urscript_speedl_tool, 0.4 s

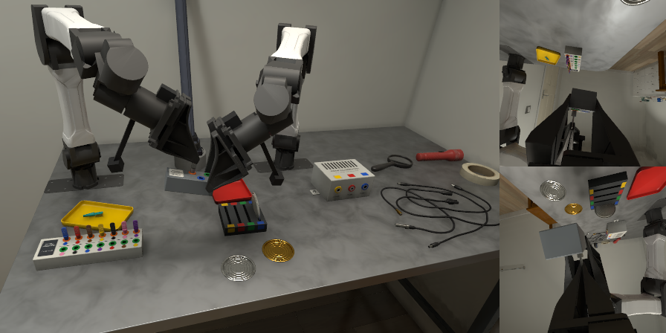R -89 291 550, 85 51 14, -20 6 98, 2. L -55 338 545, -81 53 -23, 23 -7 -97, 40. Camera 515, 3 48 88, 100 -6 0

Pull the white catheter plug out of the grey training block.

speedl(in_tool([-0.002, 0.005, 0.005, 0.24, -0.01, 0.10]), a=5) # right
rq_move(255) # right
speedl(in_tool([0.006, -0.016, -0.005, -0.20, 0.02, -0.22]), a=5) # left
rq_move(156) # left
